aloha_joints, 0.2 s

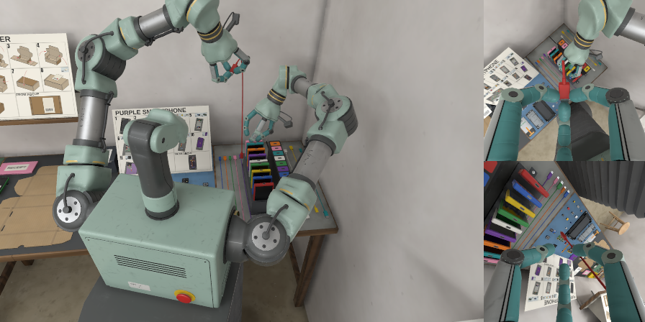R joints 116 25 -119 69 -63 100 61, 533 -109 335, -28 41 -87, -44 75 50, 31, tips 0 -25 145, 20 11 145, -20 11 145. L joints 133 9 -76 80 -115 119 -47, 456 -52 605, 45 -21 -87, 2 -97 25, 13, tips 0 17 133, 14 -8 133, -10 -6 130. Torso joints 422. Base. Camera -360 -235 1002, 74 13 -66, 19 -98 2
[2.324, 0.156, -1.319, 1.392, -2.003, 2.085, -0.829, 0.09, 0.000, 0.017, 0.133, 0.014, -0.008, 0.133, -0.010, -0.006, 0.130, 2.022, 0.439, -2.080, 1.208, -1.093, 1.740, 1.065, 0.22, 0.000, -0.025, 0.145, 0.020, 0.011, 0.145, -0.020, 0.011, 0.145, 0.422, 0.000, 0.000, 0.000]

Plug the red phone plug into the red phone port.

[2.324, 0.157, -1.319, 1.392, -2.004, 2.085, -0.829, 0.00, 0.000, 0.013, 0.131, 0.011, -0.003, 0.130, -0.010, -0.006, 0.130, 1.983, 0.301, -2.116, 1.024, -1.179, 1.982, 0.635, 0.21, 0.000, -0.027, 0.146, 0.023, 0.013, 0.147, -0.023, 0.013, 0.147, 0.422, 0.000, 0.000, 0.000]
